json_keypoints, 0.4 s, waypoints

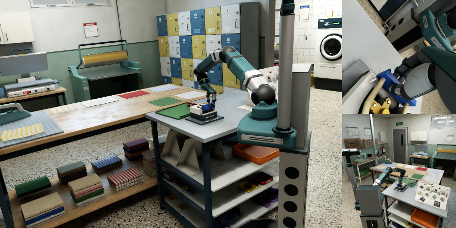R 463 -310 116, 8 13 -99, -90 43 -2, 6, tips 15 37 124, 23 59 125, 6 58 125. Base. Camera -216 1397 624, 48 -83 -29, -87 -48 -8
{"arm": {"points": [453.9, -324.8, 234.5, 475.2, -315.4, 116.1, 451.6, -304.1, 115.6], "thumb": [14.9, 37.2, 123.8], "index": [23.0, 58.8, 124.6], "middle": [6.4, 58.0, 124.9]}, "base": [0.0, 0.0, 0.000]}

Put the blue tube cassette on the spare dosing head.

{"arm": {"points": [454.1, -322.7, 218.9, 475.0, -313.5, 100.7, 457.0, -304.9, 99.9], "thumb": [17.0, 60.5, 113.9], "index": [21.4, 47.9, 120.6], "middle": [5.5, 46.6, 119.1]}, "base": [0.2, 0.0, 0.000]}
